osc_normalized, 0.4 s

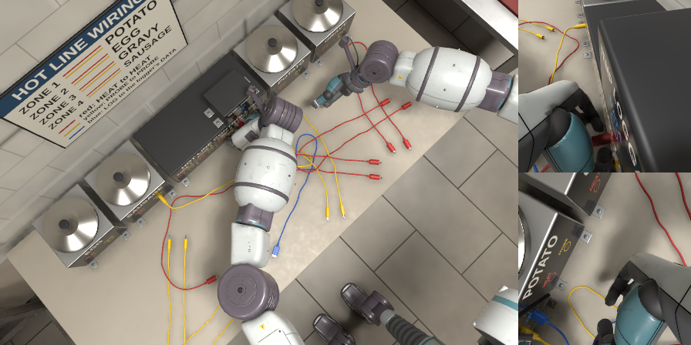R 710 -392 87, 21 87 -45, 5 -47 -88, 12, tips 24 35 133, 26 81 135, 9 54 93. L 834 -214 37, 40 -31 -86, 1 -94 34, 14, tips 24 -34 133, 25 -84 135, 9 -54 87. Base. Camera 539 7 1260, 13 -12 -98, -73 -68 -2

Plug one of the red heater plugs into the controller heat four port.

[0.000, 0.000, 0.000, 0.000, 0.000, 0.000, 0.79, 0.000, 0.000, 0.000, 0.000, 0.000, 0.000, 0.000, 0.000, 0.000, -0.014, -0.004, 0.000, 0.000, 0.000, 0.000, 0.75, 0.000, 0.000, 0.000, 0.000, 0.000, 0.000, 0.000, -0.007, 0.013, 0.000, 0.000, 0.000]
